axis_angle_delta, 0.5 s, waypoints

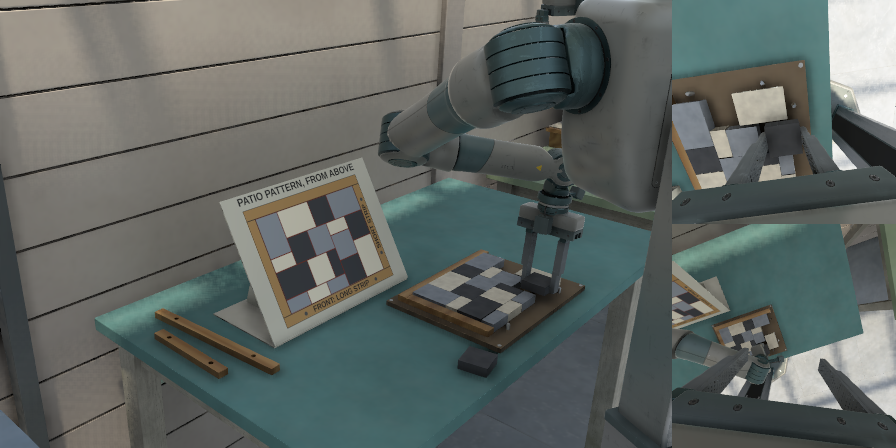R 498 -159 1358, 0 0 -100, 0 -100 0, 128. L 370 -63 926, -4 9 -99, -89 -46 0, 57. Base. Camera -786 847 1628, 87 -32 -38, -35 -94 1

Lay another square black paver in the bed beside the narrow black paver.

right position: 0.0 0.0 0.0; rotation: -1.00 -0.04 -0.07 0.1
left position: -0.1 0.2 -2.0; rotation: -0.70 -0.32 0.63 0.1; gripper: 4.7
base: 0.0 0.0 0.0
